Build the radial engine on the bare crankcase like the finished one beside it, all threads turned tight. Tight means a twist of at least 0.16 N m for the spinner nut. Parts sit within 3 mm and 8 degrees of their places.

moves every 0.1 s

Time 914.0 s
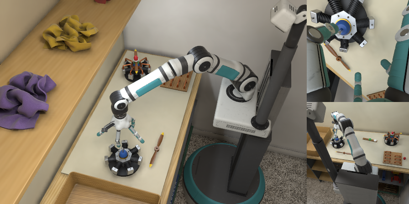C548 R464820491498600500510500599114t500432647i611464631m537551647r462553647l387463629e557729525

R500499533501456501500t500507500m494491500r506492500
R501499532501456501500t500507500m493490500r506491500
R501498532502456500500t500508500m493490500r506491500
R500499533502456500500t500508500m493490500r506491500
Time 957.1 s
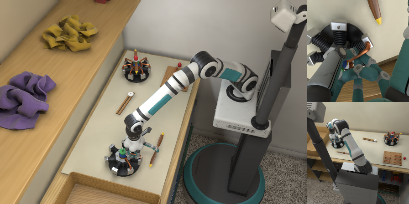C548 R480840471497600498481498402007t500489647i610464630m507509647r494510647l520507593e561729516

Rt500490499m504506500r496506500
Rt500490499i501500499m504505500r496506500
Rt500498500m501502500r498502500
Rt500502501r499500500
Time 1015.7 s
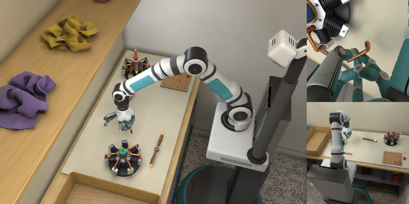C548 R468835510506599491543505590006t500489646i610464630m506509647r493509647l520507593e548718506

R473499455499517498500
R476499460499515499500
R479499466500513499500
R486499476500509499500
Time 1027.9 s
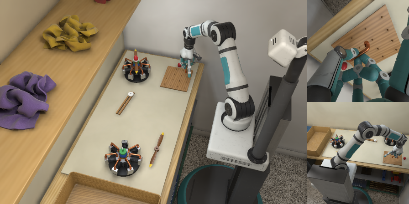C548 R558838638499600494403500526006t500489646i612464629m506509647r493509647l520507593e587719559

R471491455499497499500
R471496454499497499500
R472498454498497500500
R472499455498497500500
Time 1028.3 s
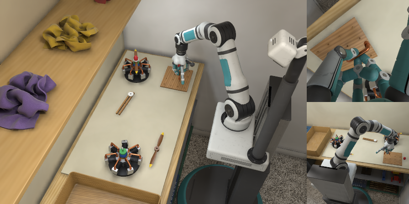C548 R544835616500600492402502521006t500489646i612464629m506509647r493509647l520507593e583712548

R472499455498497500500
R471499454498497500500
R471499454498497500500
R471499455
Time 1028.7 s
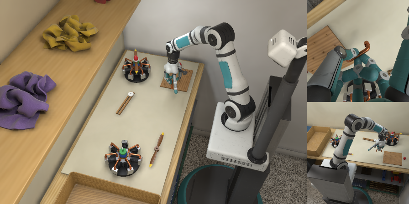C548 R531835596501600490401503517006t500489646i612464629m506509647r493509647l520507593e579708539

R472499455499498501500
R472499455498497501500
R472499455498497500500
R471499455498497500500
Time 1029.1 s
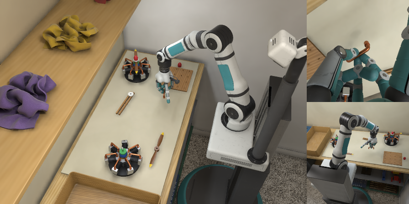C548 R518835576502599489401503513006t500489646i612464629m506509647r493509647l520507593e575706531

R472499455498497500500
R472499455498497500500
R472499455499497500500
R471499455499497501500
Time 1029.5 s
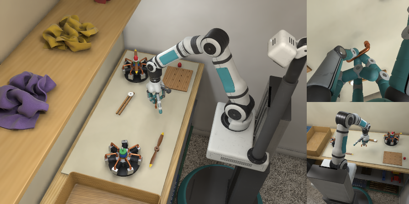C548 R506835556503599487400504508006t500489646i612464629m506509647r493509647l520507593e570706524

R471499456498497501500
R472499456498498500500
R472500456498498500500
R471499456498497501500
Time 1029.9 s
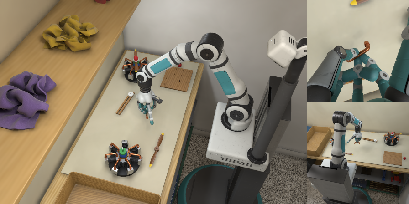C548 R493835536504599486400505505006t500489646i612464629m506509647r493509647l520507593e564708518

R472499456498497501500
R472499456498497500500
R472499456498497500500
R472499456498497500500
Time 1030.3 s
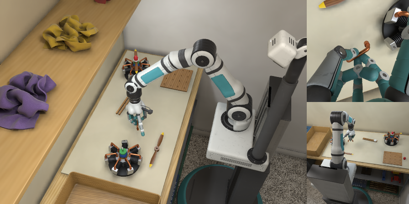C548 R480835517505599484400505500006t500489646i612464629m506509647r493509647l520507593e557711511

R472499456498498501500
R472499457498498501500
R476499461498498501500
R480499468498498500500
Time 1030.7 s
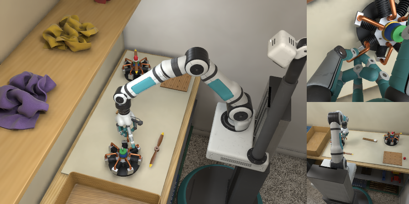C548 R468835498505598482400505496006t500489646i612464629m506509647r493509647l520507593e550716505

R486499478
R492499487499499501500
R497499495
hold
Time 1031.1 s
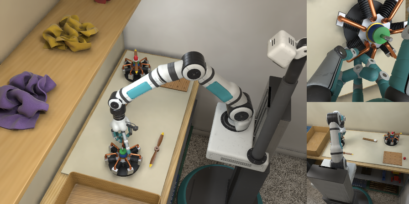C548 R464835491505598481400504495006t500489646i612464629m506509647r493509647l520507593e547719502

hold
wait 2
R502499501
R503499502
hold
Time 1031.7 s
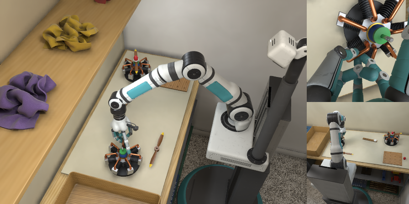C548 R464835491505598481400504495006t500489646i612464629m506509647r493509647l520507593e547718502

hold
hold
R502501501499500503500
R502503502498501505500
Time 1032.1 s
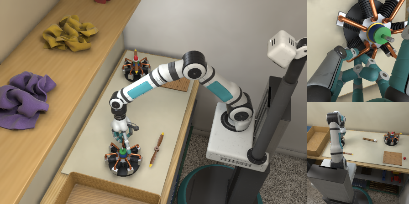C548 R464836491502598480400501495006t500489646i612464629m506509647r493509647l520507593e548718502

R502503502498501504500
R501503501
R502503501
R502502500
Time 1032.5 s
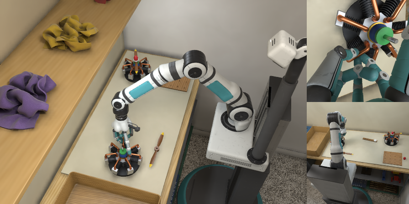C548 R464838491500598478400499496006t500489646i612464629m506509647r493509647l520507593e548717503

R501501500
R501501499
R501501499502500500500
R502501499503500500500
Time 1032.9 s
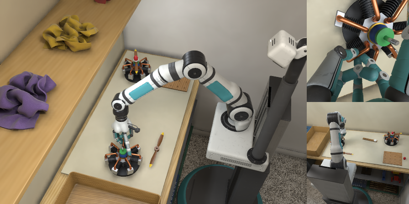C548 R464838491500598480400499496006t500489646i612464629m506509647r493509647l520507593e548718502

R502501499505500501500
R502501499506500501500
R501501498506500500500
R501501499505500500500
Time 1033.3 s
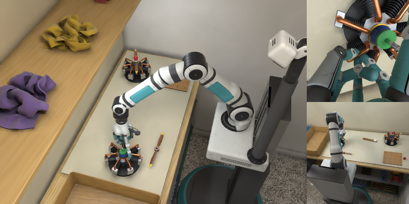C548 R464839490500599488400499496006t500489646i612464629m506509647r493509647l520507593e548718500

R501501500
hold
hold
hold
Rt500490500m504506501r496506501
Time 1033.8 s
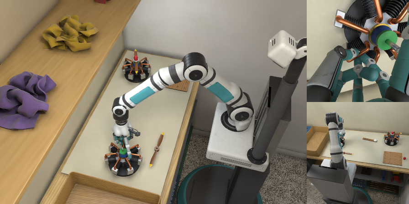C548 R464840490499599490400499496006t500489646i612464629m506509647r493509647l520507593e548718499

Rt500490499
Rt500490498m504506500r496506500
Rt500495500m503504500r497504500
Rt500500501m501501499r499501499
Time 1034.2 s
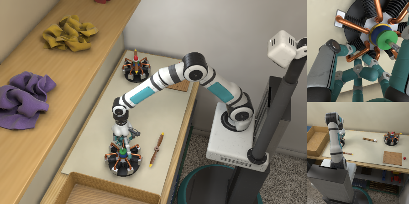C548 R464840490499599490400499496021t500480644i612464629m510514647r490514647l520507593e548718500

Rt500503502
hold
hold
hold
hold
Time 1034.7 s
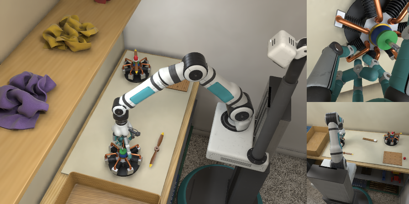C548 R464840490499599490400499496020t500482646i612464629m510515647r489515646l520507593e548718500

R502492500
R503483501500501500500
R512474502501503500500
R524470503502505499500
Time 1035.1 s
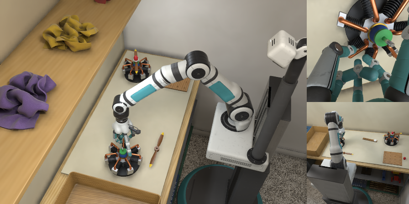C548 R466834490499600490400499498020t500482646i612464629m510515647r489515646l520507593e552714500

R540480504502508499500
R553498505503512499500
R560519507504514498500
R562534507504514498500
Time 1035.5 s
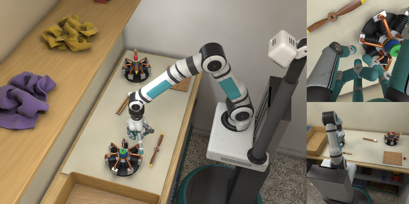C548 R487832493499600495401500514020t500482646i612464629m510515647r489515646l520507593e566705500

R557543506504513499500
R548542505503511500500
R533532503502507499500
R518520502501504499500
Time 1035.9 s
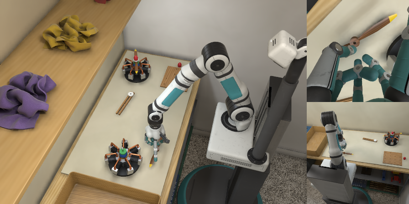C548 R507850495500600500404500530020t500482646i612464629m510515647r489515646l520507593e567704499

R508509501
R503502501
hold
hold
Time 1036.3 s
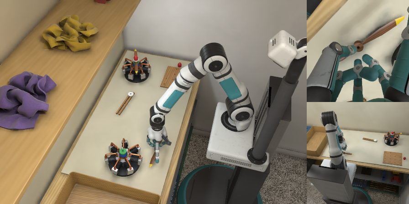C548 R509852495500600500405500531020t500482646i612464629m510515647r489515646l520507593e566705499

Rt500496500i501500500m503503500r498503500l468489547
R500501500500500501500t500493500m505506500r496506500l406469557
R501503500t500490500m506508500r494508500l372458528
R501504501
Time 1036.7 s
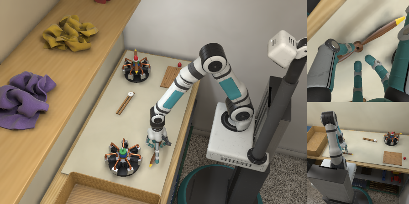C548 R509853495500600500405500531035t500474646i613463629m515520646r485521646l423475650e565705499

R501506501
R501508501
R501511501l492498493
R501514501l496499496
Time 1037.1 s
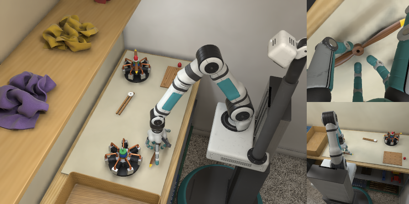C548 R509858495500600500405500531041t500471646i613463629m517523646r483523646l389464631e562707499

R501513500
R501510500
R501506500
R502504501
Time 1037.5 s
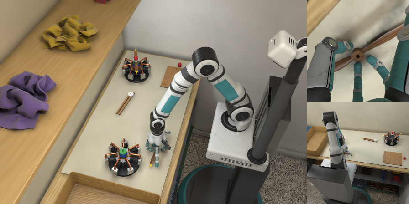C548 R509862495500600500405500531041t500471646i613463629m517523647r483523646l388464629e558710498

hold
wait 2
Rt500503500m498497500r502498500
Rt500505500m497496500r503496500
hold
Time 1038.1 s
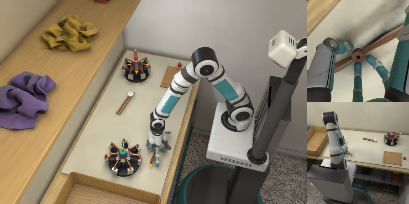C548 R509862495500600500405500531037t500474646i613463629m515521647r484522646l388464629e557710498

Rt500505500m497496500r503496500
Rt500505500m497496500r503496500
Rt500505500m497496500r503496500
Rt500505500m497496500r503496500
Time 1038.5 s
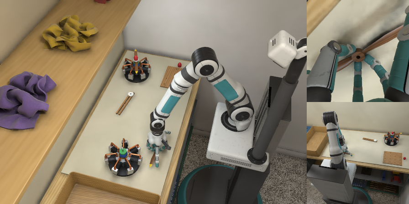C548 R509862495500600500405500531027t500479647i613463629m513517647r487518647l388464629e557710498

Rt500499500m500499500r503496500
Rt500503498m498497498r502498498l500500501
Rt500509495i497501502m495493496r504494496l503501503
Rt500514493i494502505m493491494r505492494l506502505
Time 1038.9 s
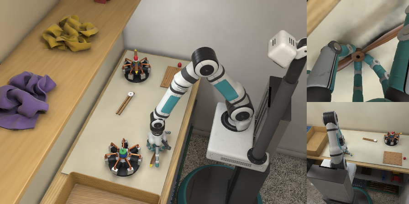C548 R509862495500600500405500531024t500479647i613464629m512516647r489516647l387463629e557710498

Rt500514493i494502505m493490494l506502505
Ri494502505r505492495l506502505
Rt500511494i494502505m495491495r504493496l506502505
Rt500509496i494502505m497492496r503495497l506502505
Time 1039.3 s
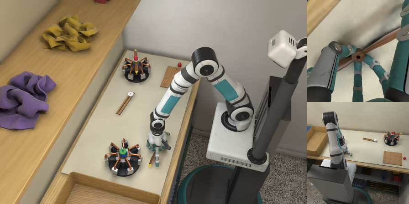C548 R509862495500600500405500531022t500481646i606466635m511516646r489515646l394466635e557710498

Ri494502504l506502504
Ri494502504l506502504
Ri503499498l498499498
Ri503499498l497499497
